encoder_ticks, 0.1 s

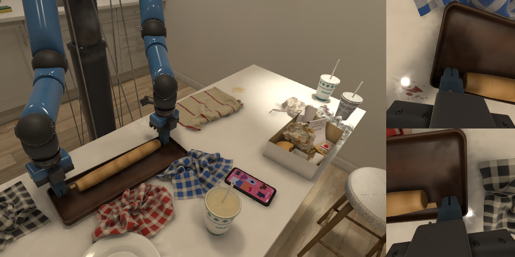R joints 30 22 73 0 -95 -29, 507 -458 947, 0 0 -100, -1 -100 0, 2. L joints -34 36 51 0 -86 34, 542 -94 946, 0 0 -100, -1 -100 0, 1. Torso joints 838. Base. Camera 1045 -562 1560, -49 61 -63, 73 68 9
2385,2299,2878,2048,968,1717,2,1663,2452,2624,2047,1069,2429,1,838,0,0,2048

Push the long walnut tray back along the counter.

2386,2299,2869,2048,978,1716,6,1663,2451,2618,2047,1077,2429,5,838,0,0,2048
